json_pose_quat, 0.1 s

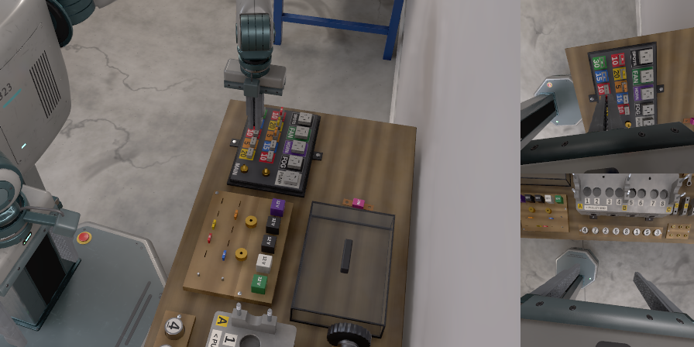R 381 -364 317, 0 0 -100, 0 -100 0, 128. L 471 288 52, 0 -1 -100, 99 11 0, 4. Camera 798 -664 1085, -20 60 -77, 95 32 0
{"right": {"position": [0.381, -0.364, 0.317], "rotation": [0.000, -1.000, 0.000, 0.001], "gripper": 0.128}, "left": {"position": [0.471, 0.288, 0.052], "rotation": [0.002, 0.666, 0.746, -0.004], "gripper": 0.004}}

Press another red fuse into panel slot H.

{"right": {"position": [0.382, -0.365, 0.316], "rotation": [0.000, -1.000, 0.000, 0.000]}, "left": {"position": [0.469, 0.303, 0.038], "rotation": [0.000, 0.666, 0.746, -0.002], "gripper": 0.000}}
